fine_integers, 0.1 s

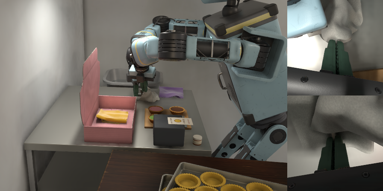R 502 -76 15, -3 -2 -100, -24 97 -2, 2. L 459 8 78, -11 -39 -92, -96 28 0, 2. Base. Camera 458 1451 580, 0 -94 -35, -100 -1 3
50194,-7552,1457,3784,-30887,335,203,45935,802,7849,16714,-22329,3518,184,0,0,0

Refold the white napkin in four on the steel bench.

50081,-7685,1912,3773,-30866,373,85,45968,815,7873,16724,-22322,3520,0,2,1,0
